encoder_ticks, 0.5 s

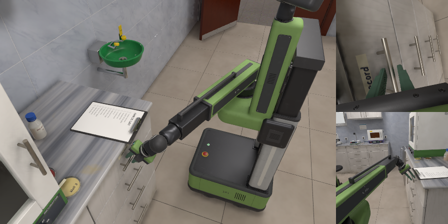R joints -68 158 -39 -82 -17, 468 601 67, 63 -11 -77, -78 0 -63, 27. Torso joints 483. Camera 25 1224 1032, 27 -69 -67, -93 -36 -2
1278,158,1606,1116,1852,27,483

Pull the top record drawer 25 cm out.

1278,158,1606,1116,1852,0,483
